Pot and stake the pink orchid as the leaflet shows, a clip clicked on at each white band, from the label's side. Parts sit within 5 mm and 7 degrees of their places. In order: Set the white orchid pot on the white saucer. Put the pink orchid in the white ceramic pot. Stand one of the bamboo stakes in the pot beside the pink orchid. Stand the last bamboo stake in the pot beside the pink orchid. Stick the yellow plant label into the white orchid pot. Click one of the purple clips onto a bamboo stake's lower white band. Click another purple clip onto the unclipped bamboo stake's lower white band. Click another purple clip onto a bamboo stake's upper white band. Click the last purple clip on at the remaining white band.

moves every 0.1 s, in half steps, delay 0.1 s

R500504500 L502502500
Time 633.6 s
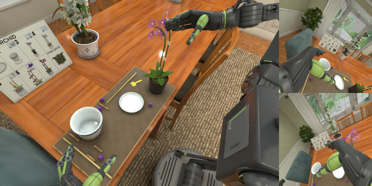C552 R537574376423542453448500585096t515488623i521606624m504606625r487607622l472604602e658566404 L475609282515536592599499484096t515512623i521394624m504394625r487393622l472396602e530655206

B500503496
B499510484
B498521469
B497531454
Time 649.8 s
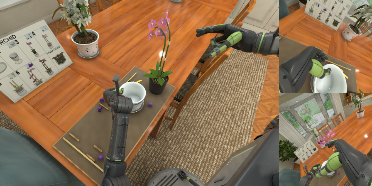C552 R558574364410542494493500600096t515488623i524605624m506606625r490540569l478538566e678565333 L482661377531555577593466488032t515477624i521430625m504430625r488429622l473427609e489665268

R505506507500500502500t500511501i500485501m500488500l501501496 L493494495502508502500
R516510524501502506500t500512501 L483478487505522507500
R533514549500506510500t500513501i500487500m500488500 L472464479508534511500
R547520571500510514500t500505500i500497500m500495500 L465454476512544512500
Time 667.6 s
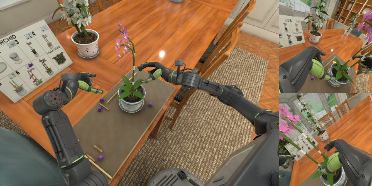C552 R512637383410542489488501599068t515505625i524588625m506588625r490540566l479539560e624656370 L462631362573557537545500411061t515504625i516403626m506456587r489459588l478457590e473641264

Li500497499m500500495l500500489
Lr500500498
Lr500499496l500499496
Lr500500498l501500498
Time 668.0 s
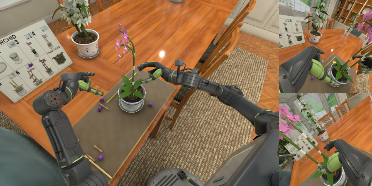C552 R512637383410542489488501599068t515505625i524588625m506588625r490540566l479539560e624656370 L462631362573557537545500411072t515512623i515395624m506456574r490461568l479462563e473641264

Lr500499499l500500498
R507496503 L501508492501504506500t500485501i499511501l500500499
R516484511502498500500 L498522480501508516500t500483500
R528468521502498502500 L494538465501516528500t500485497i500513500
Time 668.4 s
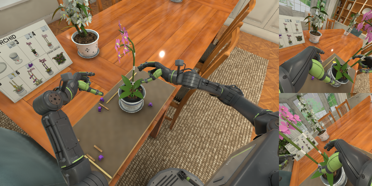C552 R512637383410542489488501599068t515505625i524588625m506588625r490540566l479539560e625656370 L462632361573558536544501410068t515509624i515398625m506456574r490460567l479461560e473641264

R540454530500498502500 L491550451503522538500t500489491i500513489
R544448533 L490558443502524544500t501488484i501514484
R545446535500498500500 L490560443502526544500t501490486i501511484
R538454530 L490562443502526544500t501489491i502510492
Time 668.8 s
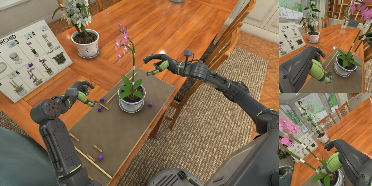C552 R519628389410541488487500599068t515505625i524588625m506588625r490540566l479539560e631650373 L460642352560575527529512405037t516489615i515418616m506456574r490460566l479461560e471645257

R526468522500498502500e519466513 L490564443502526546500t501490497i502510498
R514486510 L490564443502526546500t501489499i501511500
R507494503 L492562443502526544500t500497499i500503499r500500499l500500499
L492562443502526544500t500502500i500504500l501500500
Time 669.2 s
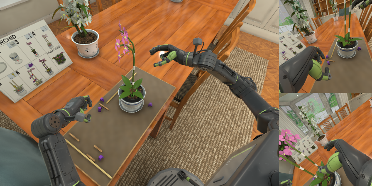C552 R525620394409540487486500599068t515505625i524588625m506588625r490540566l479539560e636645375 L456656339536591519504519402018t517476607i517431608m506456574r490460566l479461560e470650246

L492564441502526546500t500499500i500502499
L492564441502526546500t500497499i502510497m500500498r500500498l500500499
L492564441502526544500t500498500i500501500m500500501r500500501l499500500
L492566441502526544500t500497499i500503500m500500501r500500501l500499500
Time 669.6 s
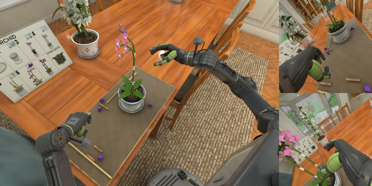C552 R525620394409540487486500599068t515505625i524588625m506588625r490540566l479539560e636645375 L453670327507598517479518404013t517474606i518436607m506456573r490460565l479461559e471654232

L490566441502526544500t501492497i501505498m500500498r500500498l500499498e508498430
L492566441502526546500t501498501i500498501m500500501r499500500l501500500
L492564443502526544500t500501501m500500501r500500501
L493558450501522538500
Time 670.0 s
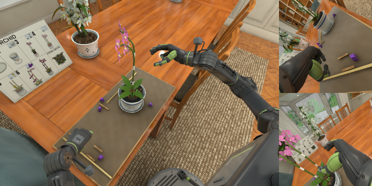C552 R525620394409540487486500599068t515505625i524588625m506588625r490540566l479539560e636645375 L449683314478595520456508410005t518468605i519440606m506456573r490460564l479460558e474656216

L494542465501516528500l500500501
L498526478501510516500
hold
hold
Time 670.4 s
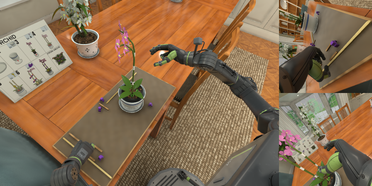C552 R525620394409540487486500599068t515505625i524588625m506588625r490540566l479539560e636645375 L447693306460588525444498417011t517471606i518435608m506456574r490460566l479461560e477655206

hold
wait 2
L500502500
L496504503
L493508505
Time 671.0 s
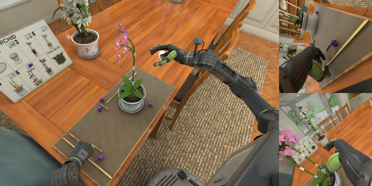C552 R525620394409540487486500599068t515505625i524588625m506588625r490540566l479539560e636645375 L447693306460588525444498417011t517471606i518435608m506456574r490460566l479461560e477655206

L493508505
L493508505500498500500
L494506503
L496508503
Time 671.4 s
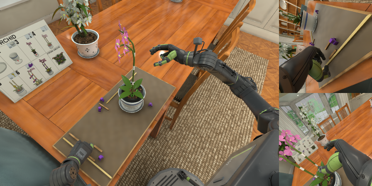C552 R525620394409540487486500599068t515505625i524588625m506588625r490540566l479539560e636645375 L445694307460589524445498417011t517471606i518435608m506456574r490460566l479461560e477656208

L498512500
L500512500
L502512500
L502512500
